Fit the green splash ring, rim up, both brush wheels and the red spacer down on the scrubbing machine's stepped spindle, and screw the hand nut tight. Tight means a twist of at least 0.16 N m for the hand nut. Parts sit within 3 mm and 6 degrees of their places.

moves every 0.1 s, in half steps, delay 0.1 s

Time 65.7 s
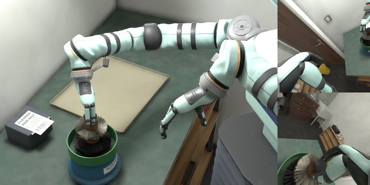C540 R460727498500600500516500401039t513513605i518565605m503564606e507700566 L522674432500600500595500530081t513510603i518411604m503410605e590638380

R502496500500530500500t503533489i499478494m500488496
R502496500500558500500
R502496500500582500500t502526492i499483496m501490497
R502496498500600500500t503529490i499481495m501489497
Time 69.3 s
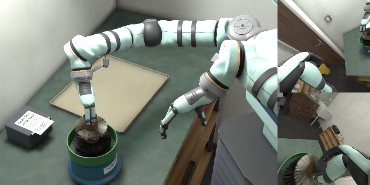C540 R460727498500600501516500401039t513513605i518565605m503565605e507697567 L522674432500600500595500530081t513510603i518411604m503410605e590638380

R502496502500530500500t503533489i499478495m500488497
R502496500500558500500t504532489i499479495
R502496500500584500500t502526493i499483496m500491498
R502498500500600502500t503529490i499481495m501490497e514486544
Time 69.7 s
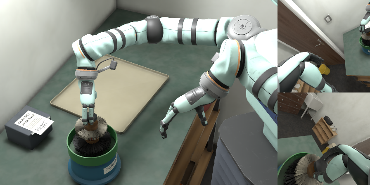C540 R460727498500600501485501401034t513516604i518563605m503564605e509697572 L522673432500600500595500530081t513510603i518411604m503410605e590638380

R502498498500606502500t503533488i499479494m501489497
R502498498500608500500
R500498498500608500500t503531489
R500498500500608502500t503530490i499481495m500489497
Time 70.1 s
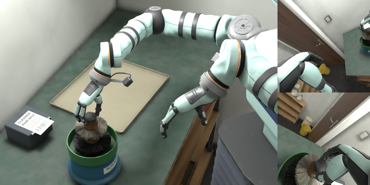C540 R460727497501600501418501443034t513516604i518563605m503564605e510692578 L522673432500600500595500530081t513510603i518411604m503410605e590638380

R500498500500608502500t503529490m500490497
R500498500500608500500t503527491i499482495
R500498502502610500500t503526492i498483496m501491498
R500498502504606499500
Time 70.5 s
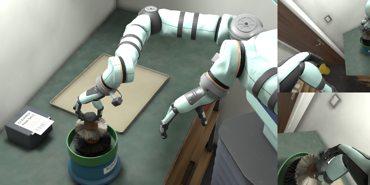C540 R460727497501600499402501522034t513516604i519563605m503564605e506685566 L522673432500600500595500530081t513510603i518411604m503410605e590638380

R500498502504590501500i498484496
R500496502502572502500t502520495i499488497m500493498
R501496504502540500500t501507499i500496499m500498499
Rt500499500i501500500m500501500
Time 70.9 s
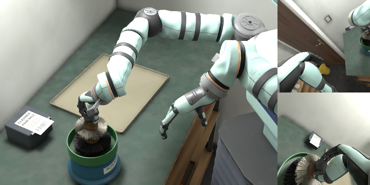C540 R459727497500600500433500575035t513516604i518563605m503564605e504676549 L522674432500600500595500530081t513510603i518411604m503410605e590638380

Rt500499500i500501500
R502498502500500500500t500499500i500502500m500502500
Rt500499500i500503500m500503500
Rt501494500i500506500m500506500
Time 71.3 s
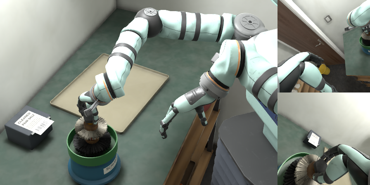C540 R459727497500600500435500576040t512513604i518565605m503566605e504675547 L522673432500600500595500530081t513510603i518411604m503410605e590638380

Ri500504500m500504500
R502496502500496500500t500497500i500502500m500501500
R504496501500472500500
R504498501500444500500t500501500
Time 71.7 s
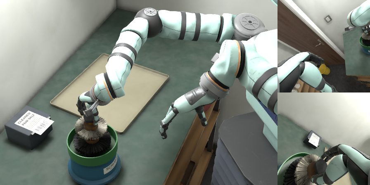C540 R459727497500600501431500573049t513508605i518569605m503570605e504675548 L522674432500600500595500530081t513510603i518411604m503410605e590638380

R504498501498418500500t500501500
R504498501498400498500
R505498503500394500500
R505496503498394500500
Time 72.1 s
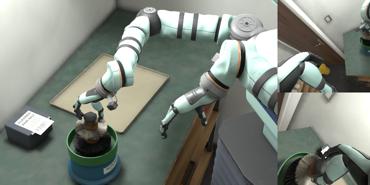C540 R460727497501600501401501516048t513509605i518569605m503569605e505684562 L522673432500600500595500530081t513510603i518411604m503410605e590638380

R502496502498392498500
R502498502498392500500
R502498502498394500500
R502496502498392498500
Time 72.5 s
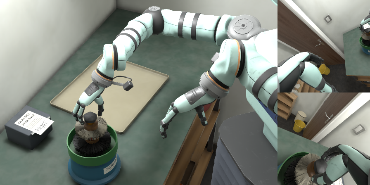C540 R460727497500600502421501438048t513509605i518569605m503569605e510691577 L522673432500600500595500530081t513510603i518411604m503410605e590638380

R502496502498392498500
R502498502498396498500t500503500i500497500m500497500
R502496500498410498500t500505500i500495500m500495500
R504496497498428498500i500495500m500495500
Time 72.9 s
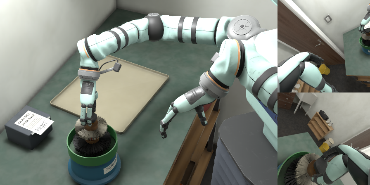C540 R460728498500600501489501401045t513510605i518568605m503568605e510696574 L522673432500600500595500530081t513510603i518411604m503410605e590638380

R504496499498458500500t500504500i500495500m500495500
R504496501500484500500t500504500i499500500m500501500
R504496501t500506499i499496499m500498499
R504496501500506500500t501520495i499487497m500493498
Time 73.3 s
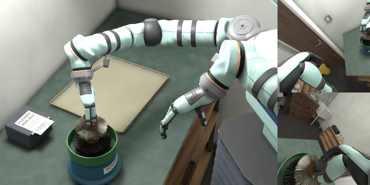C540 R460727498500600500516500401039t513514605i518565605m503565605e507697568 L522674432500600500595500530081t513510603i518411604m503410605e590638380

R502496500500532500500t503532489i500478494m501488496
R502496500502558500500t504535487i500477493m501487496
R502496500502582500500t503535486i499476493m501486496
R502496498500600500500i498476493e514486542
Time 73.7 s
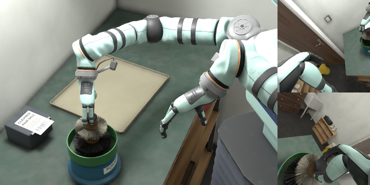C540 R460727498500600501485501401034t513517604i519563605m504564605e509696572 L522673432500600500595500530081t513510603i518411604m503410605e590638380

R504498497498606502500t504535486
R502498498500608502500t504534487
R500498498500608500500t504532489i499478494m500487497
R500498498500608500500t504529490i499480495m500488497
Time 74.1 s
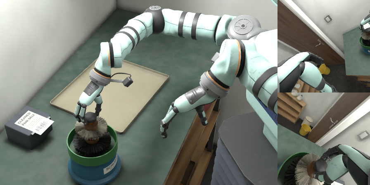C540 R460727497501600501418501443034t513516604i519563605m504564605e510691578 L522673432500600500595500530081t513510603i518411604m503410605e590638380

R500498500500608500500t503527492i498482496m500489498
R500498500502608502500t503524493i498484496m500490497
R500498500502608502500t502523494i498485497m500491498
R500498500502606500500t502521495i499486497
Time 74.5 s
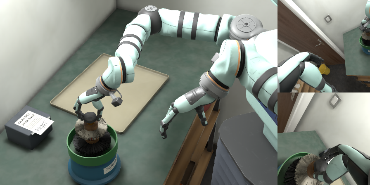C540 R460727497500600499402500522035t513516604i518563605m503563605e506685566 L522673432500600500595500530081t513510603i518411604m503410605e590638380

R500498502502592500500t502522494m501492498
R502498502504572499500t502517496i500489498m501494499
R502496502502540500500t501506499i500496499m500498499
Rt500499500i500501500m499500500
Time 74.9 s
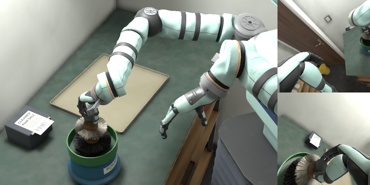C540 R459727497500600500433500575035t513515604i518563605m503564605e504676549 L522674432500600500595500530081t513510603i518411604m503410605e590638380

R502498502502498500500t500499500i499501500m500501500
R502498502502490500500t500499500i499502500m500502500
R504498501500468500500t501499500i500503500m500503500
R504498501500442498500t501494500i500506500m500505500
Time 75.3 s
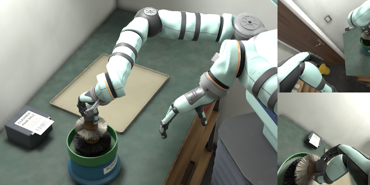C540 R459727497500600500430499571040t513513604i517565605m503565605e504675548 L522673432500600500595500530081t513510603i518411604m503410605e590638380

R504498501500418498500t500495500
R505498503498402500500t500497500i500502500m501502500
R505496503498396500500
R503496504500394500500t500501500i500499500
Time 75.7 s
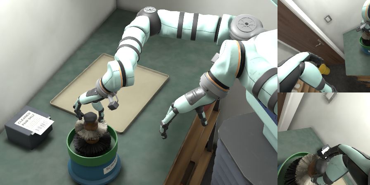C540 R460728497500600500401500514049t513508604i518570605m503569605e505684563 L522673432500600500595500530081t513510603i518411604m503410605e590638380

R502498502498394500500
R504498501498394498500
R502496502498394498500
R502496502498394498500
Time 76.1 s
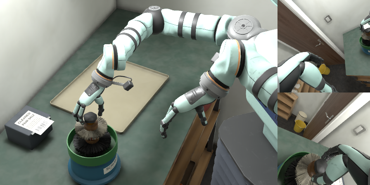C540 R460728497500600502422501438047t513509604i518569605m504569605e510691577 L522673432500600500595500530081t513510603i518411604m503410605e590638380

R503498504498394500500
R502498502498396498500t500503500i500497500m500497500
R502496500498410498500t500505500i500495500m500495500
R502496498498430498500i500495500m500495500
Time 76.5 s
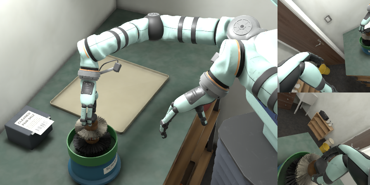C540 R460728498500600501489501401044t513511604i518568605m504568605e510696575 L522673432500600500595500530081t513510603i518411604m503410605e590638380

R504496499500458500500t499504500i500495500m500495500
R504496501500484500500t499504500i500501500m500499500
Rt500506499i500496499m500498499
R504496501500506500500t501520495i500487497m500493498
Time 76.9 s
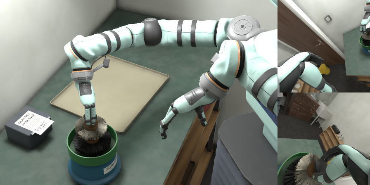C540 R460728498500600500516500401038t513514605i518565605m503565605e507697568 L522674432500600500595500530081t513510603i518411604m503410605e590638380

R502496500500530500500t503532489i499478494m500488496
R502496500500558500500t504534487i499476493m501487496
R502496500500584500500t504535487i499475493m501485496
R502496498500600500500e514484540
